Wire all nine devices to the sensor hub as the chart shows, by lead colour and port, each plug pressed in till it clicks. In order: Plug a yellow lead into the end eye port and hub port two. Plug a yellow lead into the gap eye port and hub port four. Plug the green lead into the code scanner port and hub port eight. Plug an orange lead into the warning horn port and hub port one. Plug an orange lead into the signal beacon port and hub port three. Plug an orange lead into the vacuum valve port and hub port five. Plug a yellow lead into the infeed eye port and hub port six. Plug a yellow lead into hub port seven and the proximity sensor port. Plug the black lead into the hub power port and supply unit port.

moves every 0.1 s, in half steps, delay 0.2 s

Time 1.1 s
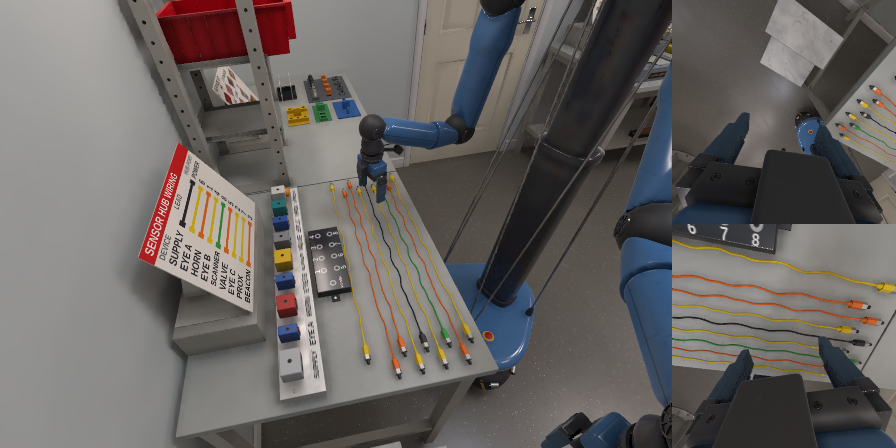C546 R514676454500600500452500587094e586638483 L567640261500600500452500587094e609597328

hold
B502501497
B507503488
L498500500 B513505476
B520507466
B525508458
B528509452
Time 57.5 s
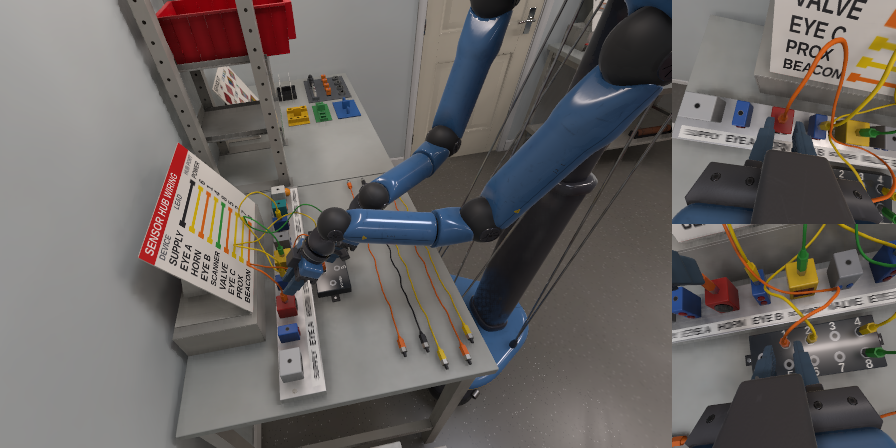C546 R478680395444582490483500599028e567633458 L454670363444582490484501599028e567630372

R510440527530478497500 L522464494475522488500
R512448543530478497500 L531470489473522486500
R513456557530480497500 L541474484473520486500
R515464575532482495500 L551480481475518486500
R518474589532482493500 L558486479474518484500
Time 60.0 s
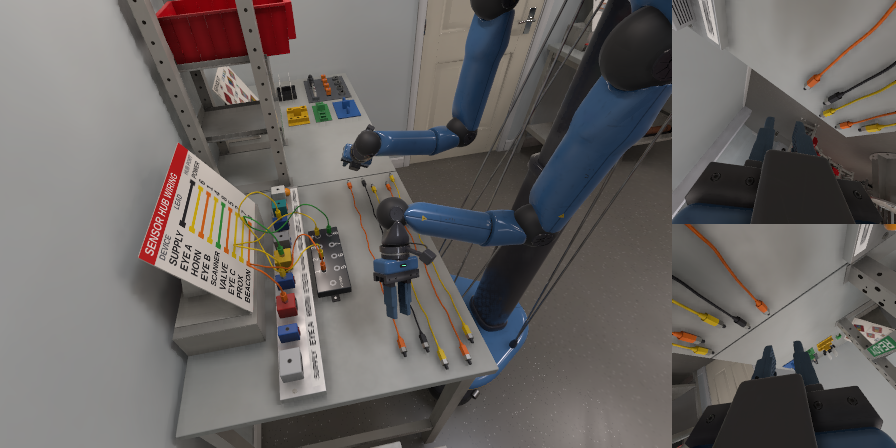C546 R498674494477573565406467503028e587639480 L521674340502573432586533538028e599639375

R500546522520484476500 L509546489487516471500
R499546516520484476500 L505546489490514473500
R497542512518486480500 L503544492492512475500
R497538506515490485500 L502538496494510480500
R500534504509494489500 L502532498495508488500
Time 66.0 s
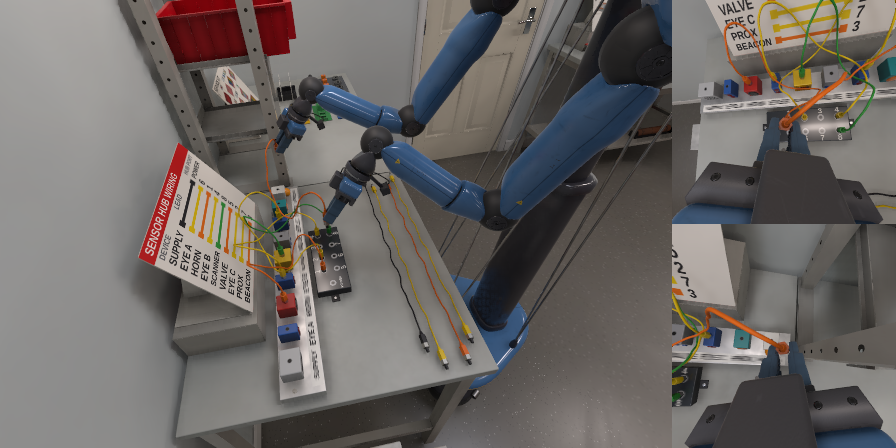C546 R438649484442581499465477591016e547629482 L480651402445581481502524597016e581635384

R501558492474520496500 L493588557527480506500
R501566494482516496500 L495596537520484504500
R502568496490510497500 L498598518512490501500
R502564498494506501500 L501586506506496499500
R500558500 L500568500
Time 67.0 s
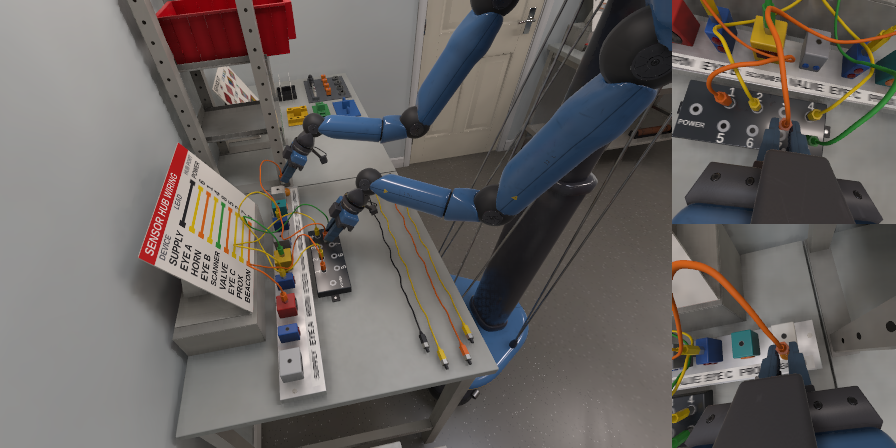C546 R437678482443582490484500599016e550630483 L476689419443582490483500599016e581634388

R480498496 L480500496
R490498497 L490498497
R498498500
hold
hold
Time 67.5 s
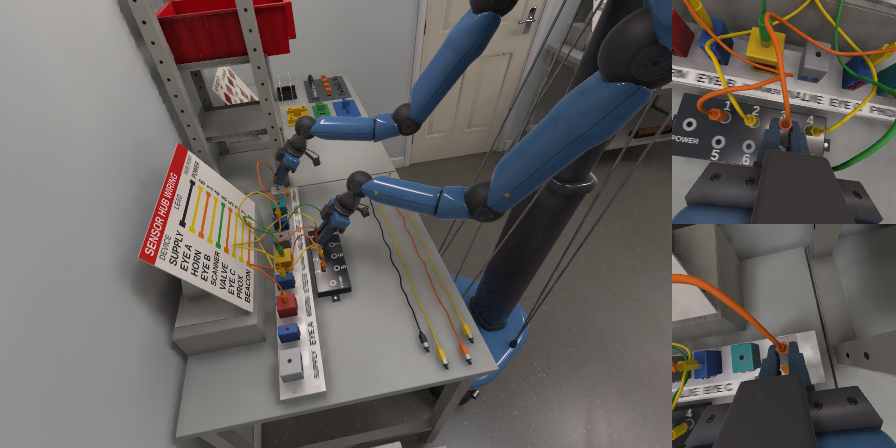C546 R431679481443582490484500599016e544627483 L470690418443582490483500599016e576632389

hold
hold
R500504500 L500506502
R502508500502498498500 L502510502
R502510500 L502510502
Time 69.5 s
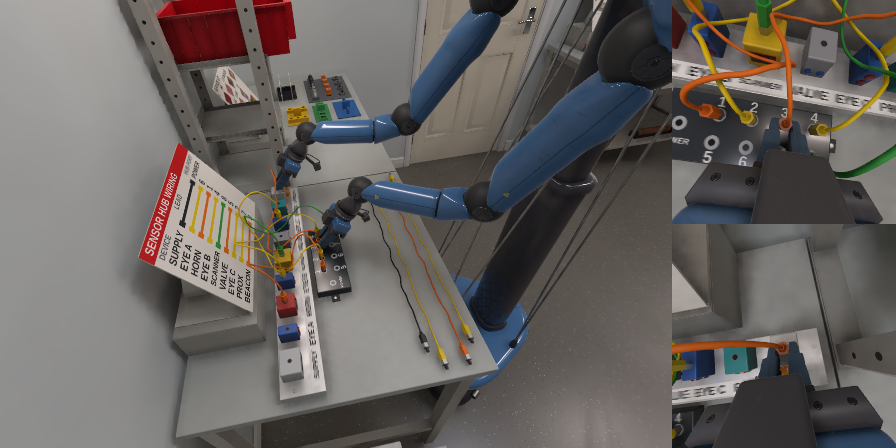C546 R431684481443582490483500599016e544627483 L471695418443581490483500599016e575632389

hold
hold
hold
hold
R500498500
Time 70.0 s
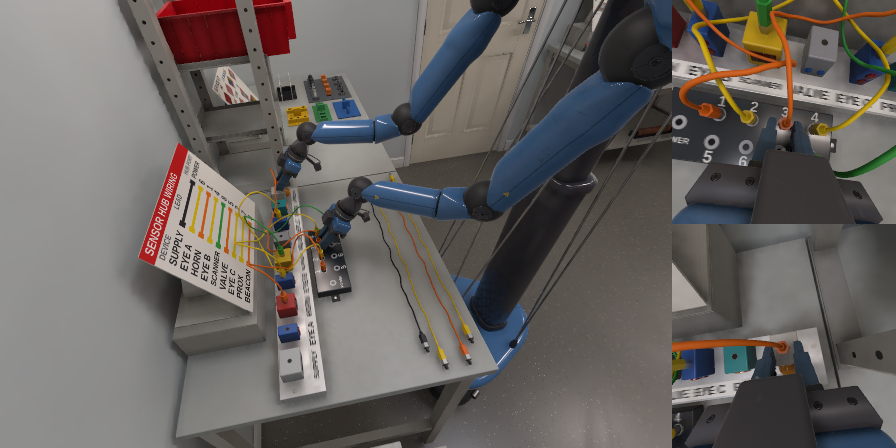C546 R431684481443582490483500599028e544627483 L471695418443582490483500599028e575632390

R502492500 L502494500
R504484502 L504484502
R508470501 L508468501
R512454503 L512450503
R516440503502498500500 L516434503498502500500
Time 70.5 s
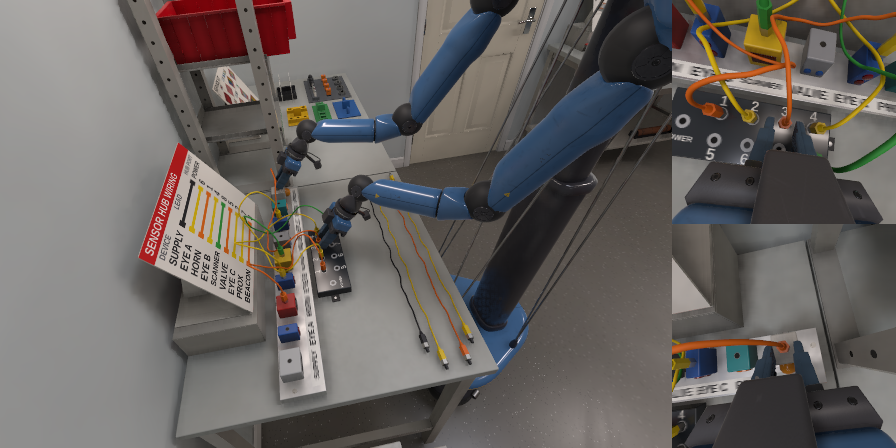C546 R432681481443582490483500599028e545627483 L471693418444582490483500599028e576632389

R516432503504496500500 L516418503496504498500
R518434504512490499500 L518416498489510495500
R519446506520482498500 L518422494481518492500
R523458506526478498500 L523432486477522490500
R531464507530476497500 L530440477473522488500
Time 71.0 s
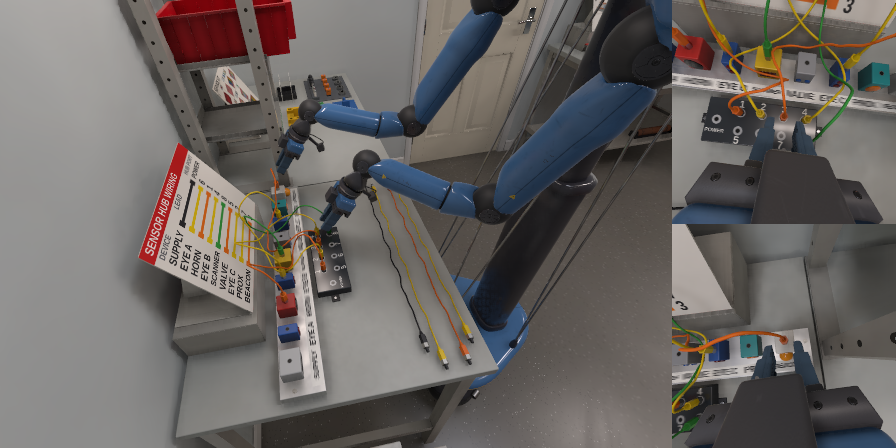C546 R436664482444583493477493597028e548629483 L476672418445583489490506599028e579634388

R545470508530476497500 L541450464471522489500
R559476509530478497500 L552458451473520486500
R571480512532480497500 L565466438472518484500
R581486513532482495500 L574474425472518484500
R587492512530484493500 L577486419474516484500
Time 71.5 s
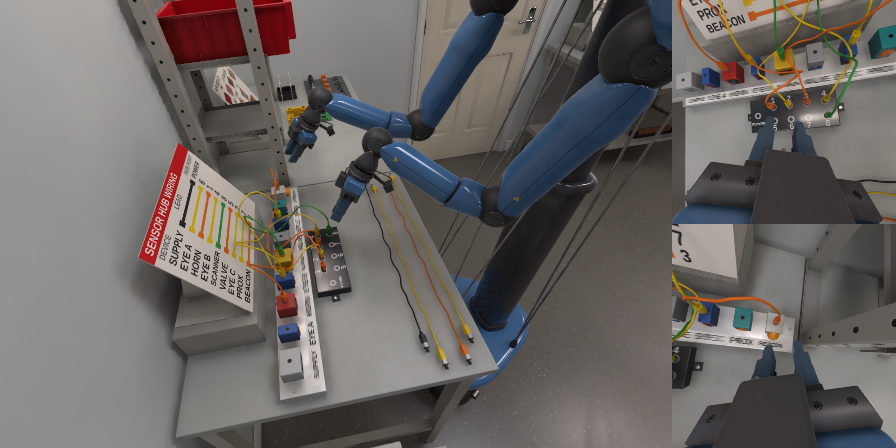C546 R449656484446584504457468584028e554632481 L487658409451585479512530595028e582635387

R589496512529484491500 L579492419474514482500
R590500514529486489500 L579498419474514480500
R589504512527488490500 L579502419476512480500
R591508512527486488500 L579506419478512480500
R591510512527486486500 L579508419478512478500
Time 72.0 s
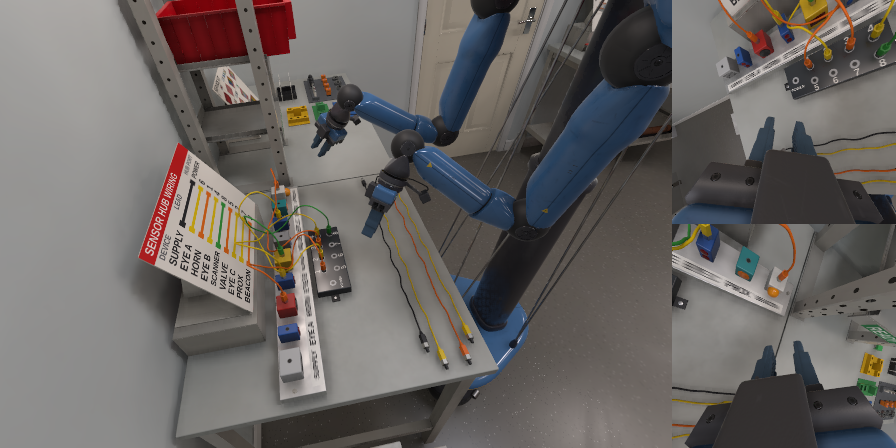C546 R473654488450584520442450565028e573638480 L509655387461585466532547582028e596638379

R591514510529488485500 L581512418476512476500
R591518508531486485500 L581518418476512474500
R591520508530486481500 L577522423478514474500
R587524506528486479500 L576524427479514472500
R581528507528486479500 L572526431479512472500
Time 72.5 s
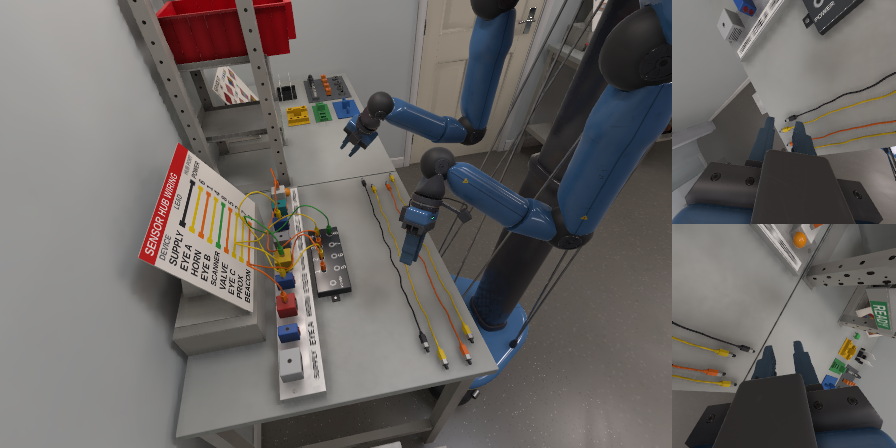C546 R498658491458583537428445541028e594639481 L531658366474584453553553566028e615639372

R575528507528488479500 L564528436479512472500
R569530506526488480500 L559532440479514470500
R565534504526486478500 L555532445481514470500
R557536505526486476500 L550534451483514469500
R551538507526486476500 L544536456483514469500
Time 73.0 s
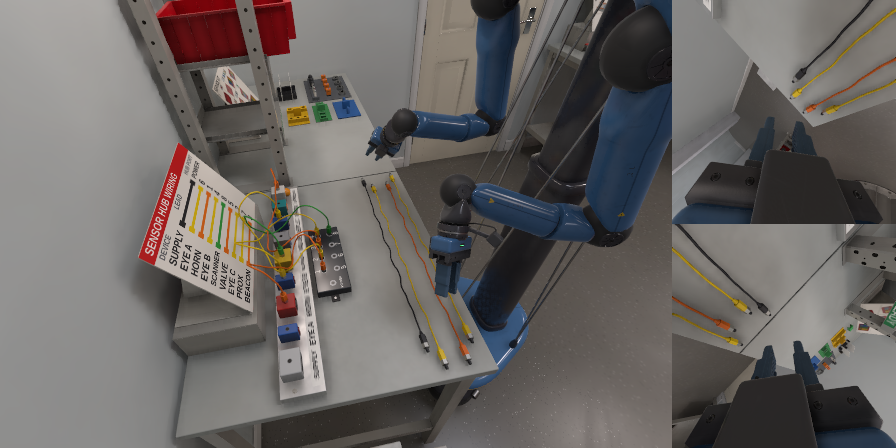C546 R520665493467578554414452517028e611636489 L549666347490579440575546548028e631636370

R543540508524486478500 L536538459483514469500
R535542507524486476500 L531542463483514469500
R525542508524484476500 L525544470485514469500
R519544508524484476500 L518544474485514469500
R515546509522486476500 L512546477487514471500
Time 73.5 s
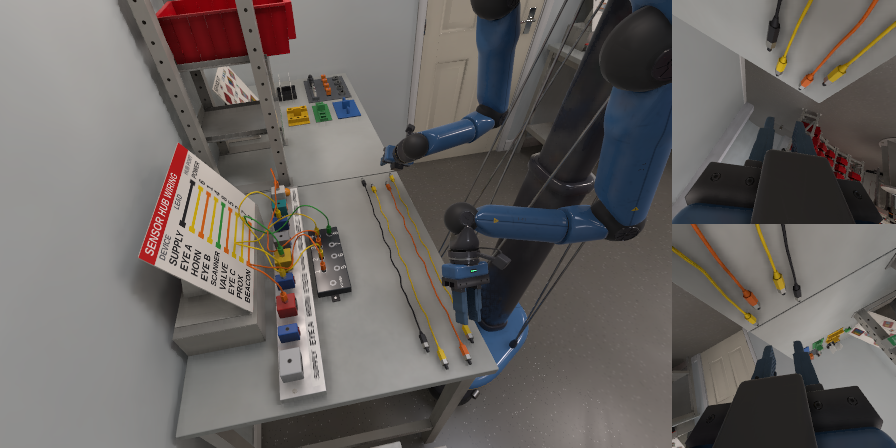C546 R532676495475569568404472494028e615634496 L560677336503570428591527531028e638634372

R509548509520486476500 L508546481487514471500
R503546508518486478500 L507544487490514473500
R500540504514488483500 L501540492492512479500
R500534502509492489500 L500534496495508486500
R500528502 L502528498
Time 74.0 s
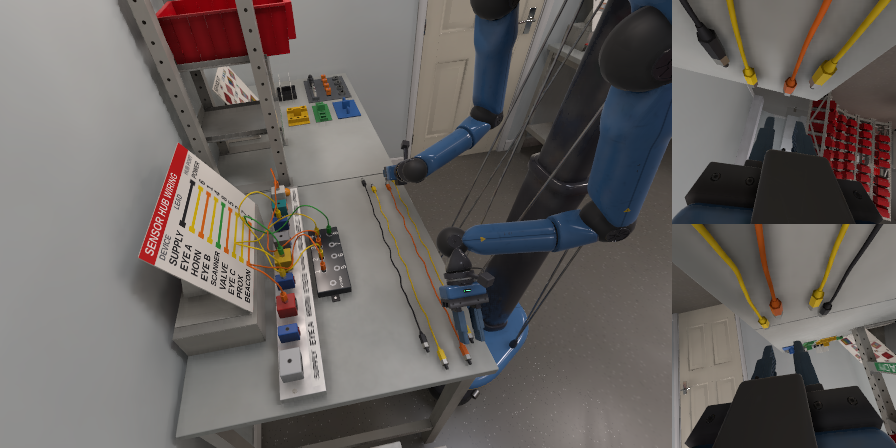C546 R535689497479559578403496477028e611635496 L563690331511559420599504516028e634635372

R502520500500500498500 L502520500
R502508500
hold
hold
R496514496500508500500 L496512500500498500500
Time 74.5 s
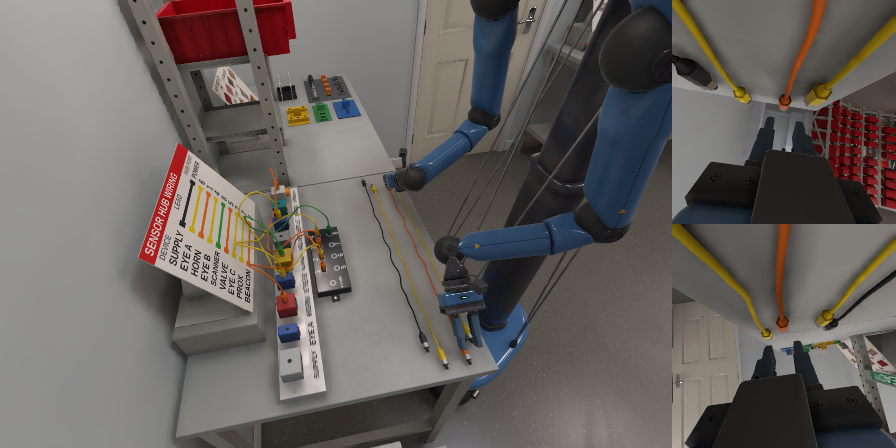C546 R535695497480557579403501475028e609636495 L563695330511557419599500514028e632635372

R493528493500516502500 L492524499500496500500
R495530494 L492530499
R498528498498504500500 L496528500
R500522500 L500520500
R502514500 L502512500
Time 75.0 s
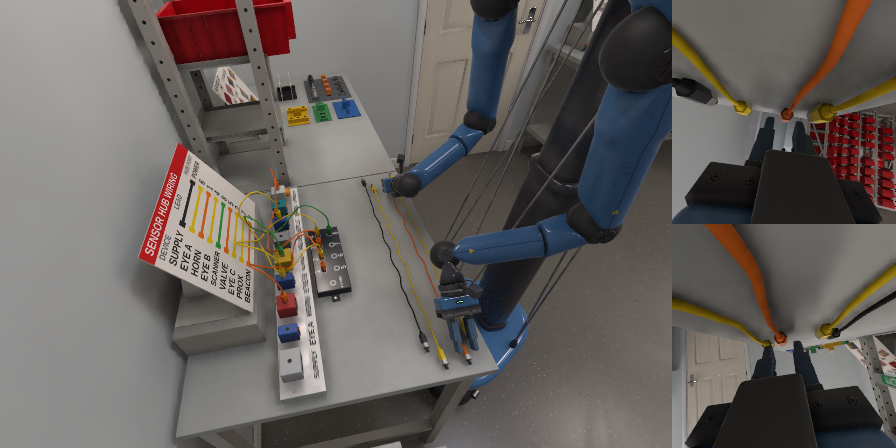C546 R534700496485557581402500482028e604637491 L562700330513557419599500515028e629636373

L502506500
hold
L500502500502500500500
R500502500500500500472 L500502500502500500472
hold
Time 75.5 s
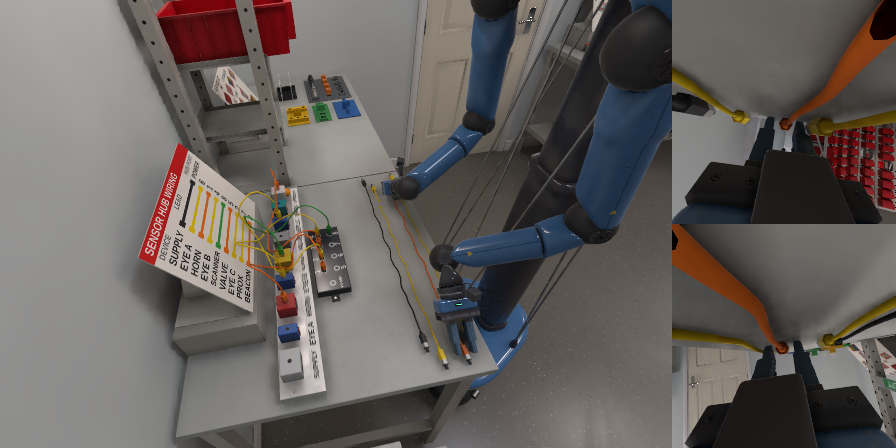C546 R534703496485557581402499482028e603637490 L562703330512557419599500515028e627637373

hold
hold
hold
L500502500
R496496498 L500496500
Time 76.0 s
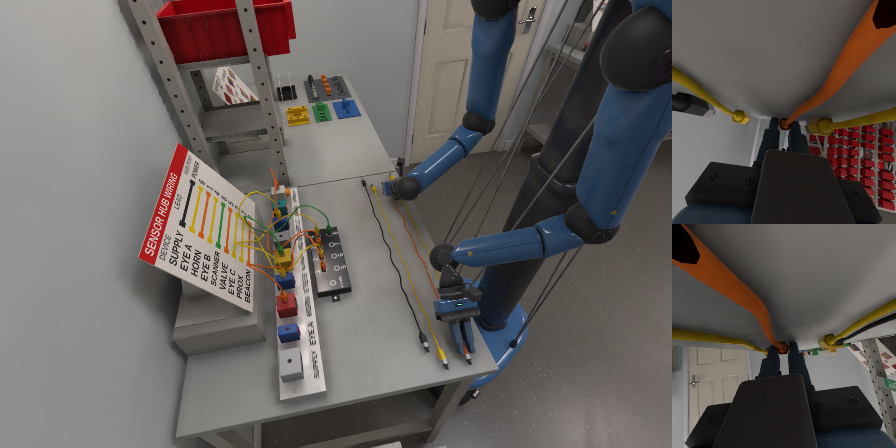C546 R534703496486557581402500483016e603638490 L562703330512558419599500515016e628637373

R496486498 L498486500
R494468499498500502500 L494468503500498502500
R488452497496502504500 L494452503501496506500
R477438492493506511500 L486440501503494514500
R463428489487510517500 L476428500506490522500
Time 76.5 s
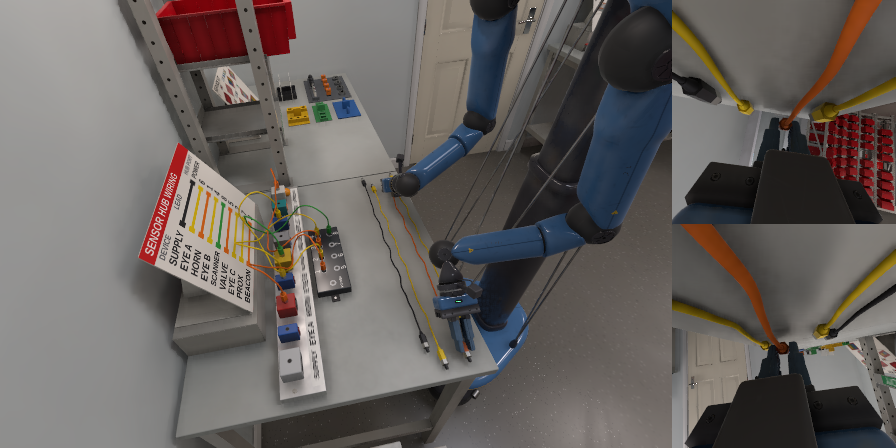C546 R533698496485558580402498482016e604637491 L561698331512558420599501516016e629636373

R447424487484512522500 L466424501508488525500
R434424484484512524500 L460424500508488527500
R428426482484512524500 L456426500509488527500
R424430483482512524500 L452430500510488527500
R422434481482510524500 L450434499510490527500
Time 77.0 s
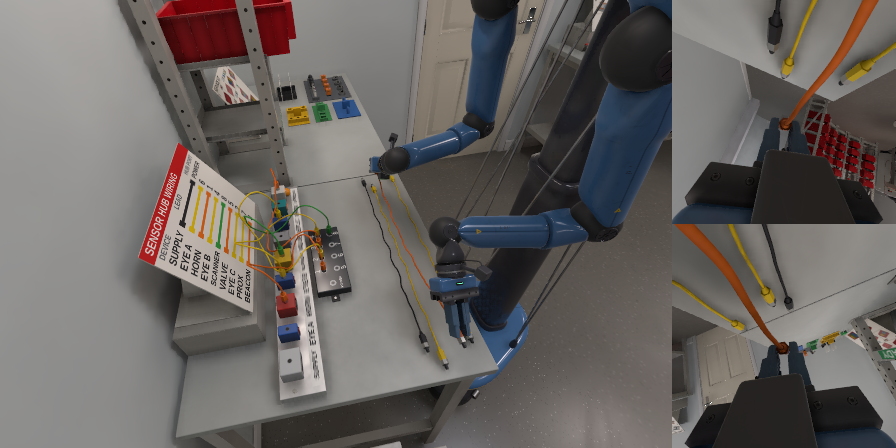C546 R519678492481566573402479494016e602638488 L553678331506566425594521527016e630636374

R420436481482510522500 L450436499510490527500
R416438480480510524500 L448440499511488529500
R414442478478510524500 L446444501513488529500
R414448478478512524500 L446448501513490529500
R414452478476512524500 L446452501515490531500
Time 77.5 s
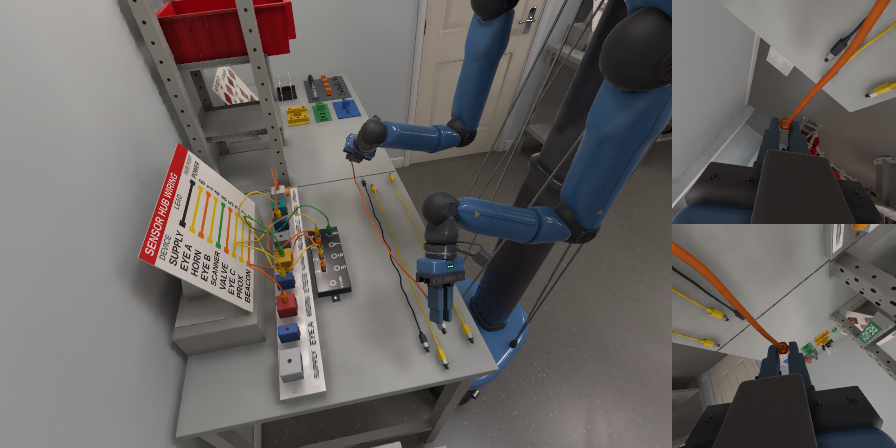C546 R497660487473574562410458510016e586639479 L539660331495574433582542540016e620638375

R416458478474510524500 L446458503515488531500
R419462475474510524500 L446462507515488531500
R423468473474510524500 L449468511517490531500
R427474472474510522500 L451474512519490530500
R431478470474510520500 L453478514519490528500
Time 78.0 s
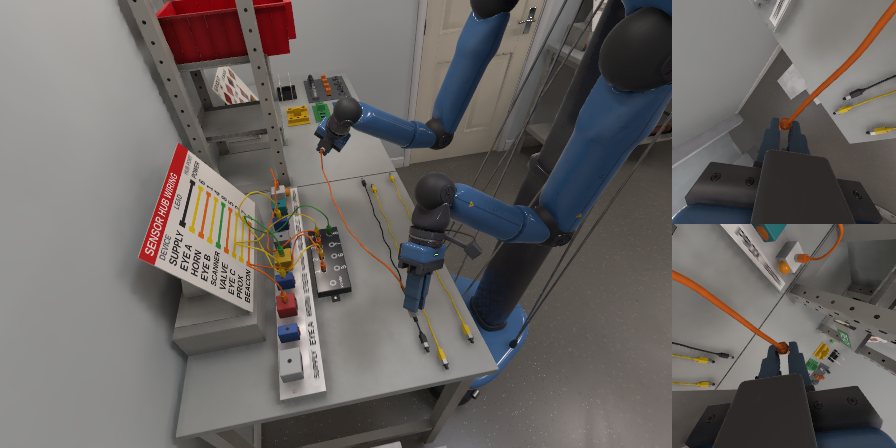C546 R473648480461579547423444531016e567636474 L523648332479579443562556555016e607639374

R433482466472510521500 L454482520521490528500
R438486463470510521500 L455486530523490528500
R446490459470510519500 L455490538522490526500
R453494450469510517500 L458494548522490524500
R461498443469510515500 L461498560524490524500
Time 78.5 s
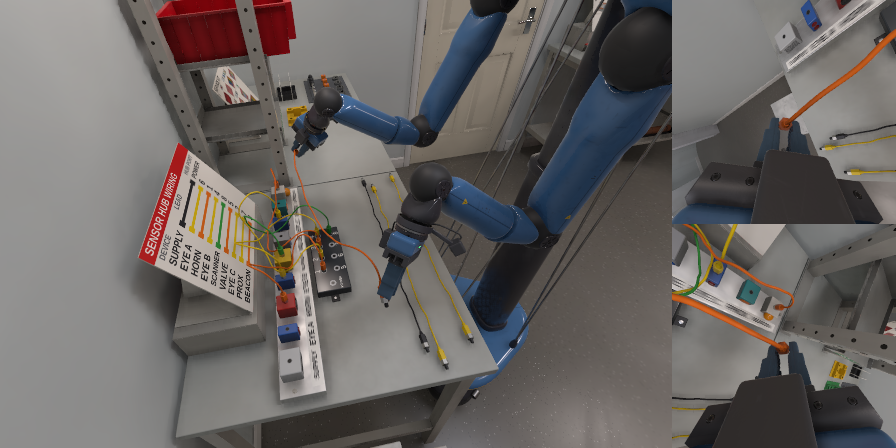C546 R455643470450581530439442554016e554632471 L510643338462581455540558571016e600639373

R470502436469512513500 L464502572526488522500
R478504430467512511500 L467506581528488520500
R487508425467512509500 L468512593530486517500
R495514422468514505500 L473518599530486515500
R501518422470514503500 L477524600527486514500
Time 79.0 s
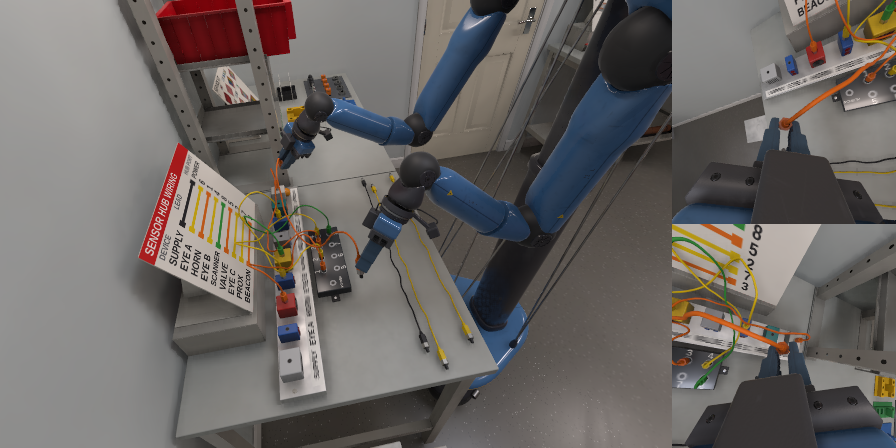C546 R445643453442581512453456576016e549629468 L500644357450581470519544588016e597639374

R507524423470516501500 L479532600529484511500
R509530427470518501500 L483542596529484509500
R510536435470518499500 L486554590529482507500
R511546445472518497500 L491570575529480507500
R508556457474520496500 L493584559527480506500
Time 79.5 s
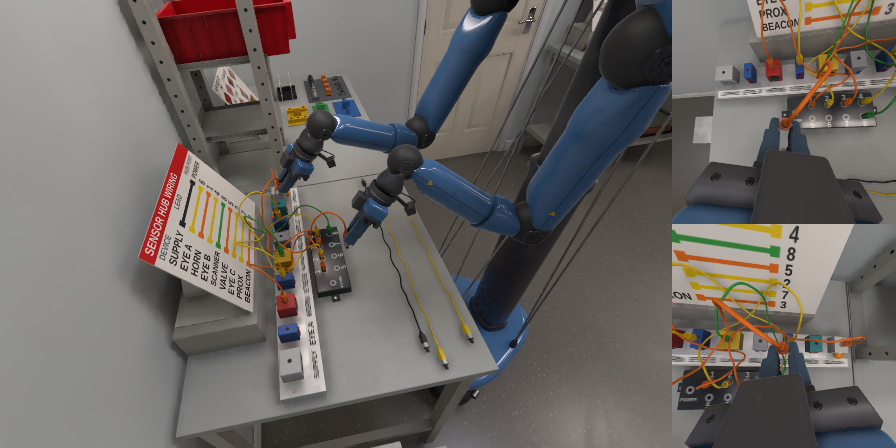C546 R446650432441581498468479592016e550628464 L493653384444581483500521598016e597639377

R505562469478518496500 L495592539522482504500
R504566482486512497500 L496596522516488503500
R503566492492508499500 L499588512508494501500
R502560496 L500574504
R498548498 L500556498500500500500
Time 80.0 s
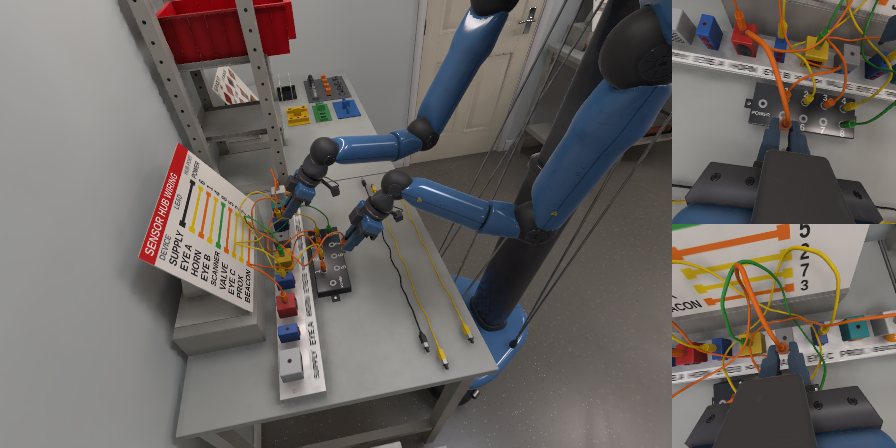C546 R448667423443582491483499598016e552629463 L491677397443582491484500599016e600639377

R494538501 L496542496
R486524499 L486526497
R476510496 L476512496
R471502495 L471502495
R476500496 L475500494
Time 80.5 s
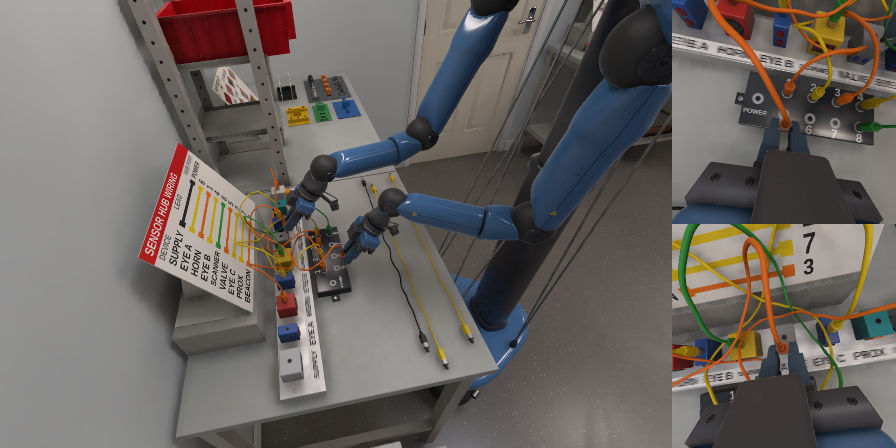C546 R446678422443582490484500599016e552629463 L489689397443582491483500599016e599639377

R484498497 L484498497
hold
L500498500
hold
hold
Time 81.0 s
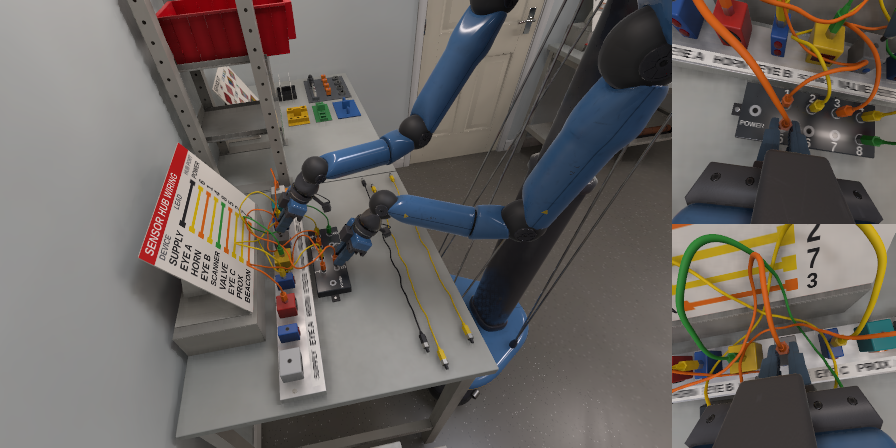C546 R441678421443582490483500599016e547626461 L484689396443582491483500599016e594638378

hold
R500506500 L502506500
R500512502 L502510502
R502512502 L502512502
R502510502 L502510500
